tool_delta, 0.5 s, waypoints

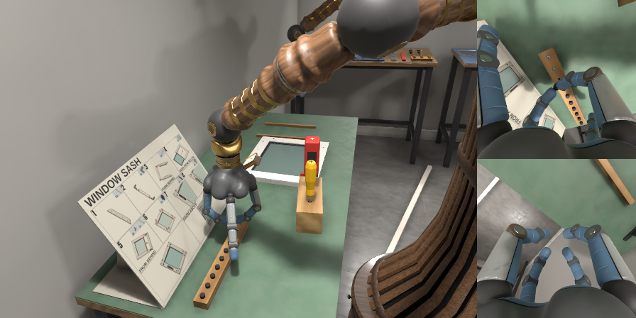R 251 547 1730, 0 100 0, -91 0 42, 44, tips 0 -32 179, 32 0 179, 0 31 179, -31 0 179. L -51 593 774, 0 100 0, 100 0 4, 8, tips 0 14 162, 130 0 169, 0 -14 162, -134 0 168. Base. Camera 653, -3 46 89, 100 6 0

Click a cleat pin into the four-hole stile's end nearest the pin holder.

R499501501500500500499t500500500i500500500m500500501r500500500 L609515465499500500492t500499499i499500501m500504498r506500503 B500500500
